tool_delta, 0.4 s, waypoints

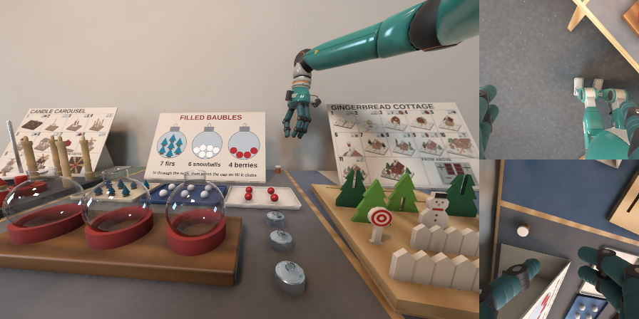R 181 7 557, -15 99 -7, 26 -3 -96, 40, tips 0 -29 145, 12 28 147, -12 28 147. L -416 -129 -57, 0 100 0, 83 0 56, 126, tips 0 75 145, 12 -74 147, -12 -74 147. Base. Head -34 10. Camera 168, 0 18 98, 100 0 0

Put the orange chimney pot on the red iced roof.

R501467522509493549500t500500500i500500500m500500500 L500500500 B500500500 E499501
